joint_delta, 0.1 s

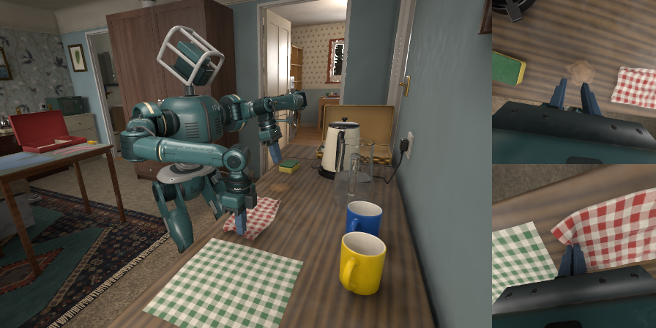R joints 90 27 -94 63 -88 85 13, 590 -190 13, 1 0 -100, -39 92 0, 2. L joints 102 37 -92 117 86 -94 102, 427 132 108, 26 11 -96, 39 -92 0, 28. Torso joints 321. Base. Camera 1073 -568 413, -73 61 -32, 65 76 -4

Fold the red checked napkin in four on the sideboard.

R498498499503500498504499 L500500500499500500499500 B500500500
